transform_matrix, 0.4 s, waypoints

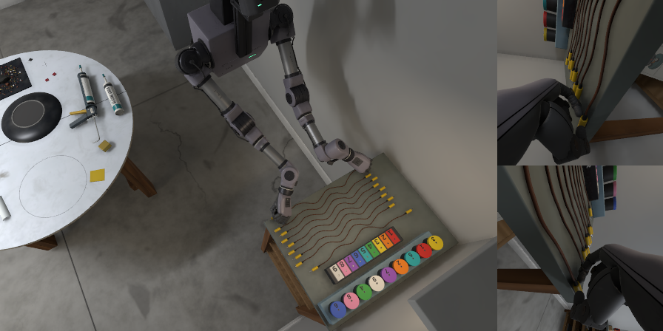R 697 -225 6, -5 -69 -72, 98 -17 9, 5, tips 16 31 107, 22 59 108, 5 44 73, -11 40 65, -27 38 59. L 719 293 6, 2 69 -72, -99 -7 -9, 6, tips 15 -31 107, 22 -60 108, 5 -43 74, -11 -40 66, -27 -38 59. Base. Camera 897 -479 1367, -33 20 -92, 54 84 -1
right matrix: 0.185 0.982 -0.047 0.697 0.705 -0.166 -0.690 -0.225 -0.685 0.095 -0.722 0.006; gripper: 0.005; thumb: 0.016 0.031 0.107; index: 0.022 0.059 0.108; middle: 0.005 0.044 0.073; ring: -0.011 0.040 0.065; little: -0.027 0.038 0.059
left matrix: 0.116 -0.993 0.017 0.719 -0.718 -0.072 0.693 0.293 -0.687 -0.092 -0.721 0.006; gripper: 0.006; thumb: 0.015 -0.031 0.107; index: 0.022 -0.060 0.108; middle: 0.005 -0.043 0.074; ring: -0.011 -0.040 0.066; little: -0.027 -0.038 0.059
base: 0.000 0.000 0.000

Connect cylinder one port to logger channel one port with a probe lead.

right matrix: 0.194 0.980 -0.042 0.700 0.694 -0.167 -0.700 -0.225 -0.693 0.106 -0.713 0.003; gripper: 0.007; thumb: 0.016 0.031 0.108; index: 0.022 0.062 0.109; middle: 0.005 0.044 0.075; ring: -0.011 0.040 0.067; little: -0.027 0.037 0.060
left matrix: 0.124 -0.992 0.022 0.723 -0.707 -0.073 0.703 0.292 -0.696 -0.102 -0.711 0.003; gripper: 0.007; thumb: 0.015 -0.031 0.108; index: 0.022 -0.062 0.109; middle: 0.005 -0.043 0.075; ring: -0.011 -0.040 0.067; little: -0.027 -0.037 0.060
